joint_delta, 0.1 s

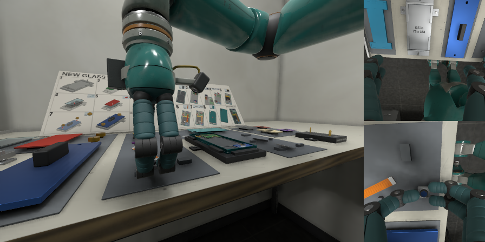R joints 122 53 -76 131 -79 86 104, 340 -53 13, -1 0 -100, -100 -1 1, 12, tips 0 -16 129, 12 14 130, -12 14 130. L joints 139 86 -67 119 -52 108 -18, 367 217 214, 0 0 -100, 0 -100 0, 126, tips 0 75 145, 12 -74 147, -12 -74 147. Torso joints 363. Base. Camera 178 -33 88, 93 -36 -8, -36 -93 0

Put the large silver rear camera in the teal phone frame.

R513503513494522510496488t500505497i500495499m500496499 B500500500
